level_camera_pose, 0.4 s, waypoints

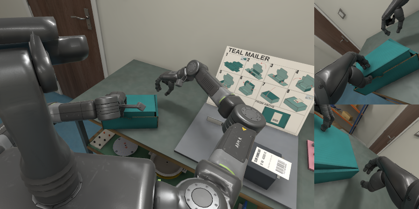R 43 548 752, -20 97 14, -80 -25 55, 28, tips 15 25 125, 24 69 125, 6 68 125, -10 40 66, -22 39 59. L -134 537 595, -1 95 31, 5 31 -95, 27, tips 15 -26 124, 24 -68 125, 7 -69 124, -10 -41 60, -21 -40 55. Base. Camera 1441, 2 65 76, 100 -3 0
R511637438480597514420475555028t500500500i500500500m500500500r500500500l500500500 L466634399499595531505531405027t500500500i500500500m500500500r500500500l500500500 B500500500

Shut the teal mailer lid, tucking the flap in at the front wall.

R528623423497600505455494589028 L467639398500600501505501400024t500497500m500502500r500500501
